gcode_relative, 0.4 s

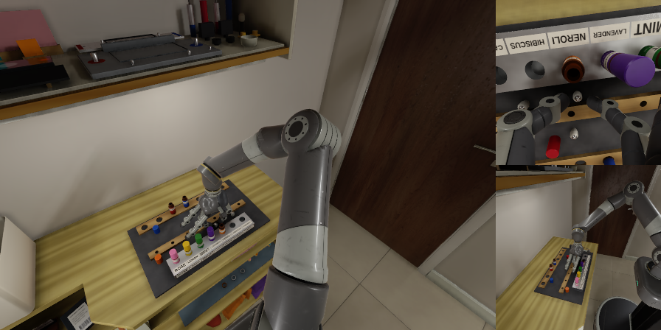R 566 -95 46, 0 6 -100, 11 99 6, 25, tips 0 -26 176, 30 122 159, 0 23 178, -30 125 157. Base. Camera 11 109 841, 64 -42 -65, -56 -83 0

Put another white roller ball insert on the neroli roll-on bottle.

G91 G1 X0.0 Y-0.1 Z-9.0 A0.0 B0.0 C0.0 S25.4
M100 (thumb) 0.0 -0.3 1.0
M100 (index) 0.0 0.7 -1.2
M100 (middle) 0.0 2.6 -0.1
M100 (ring) 0.0 0.8 -1.2
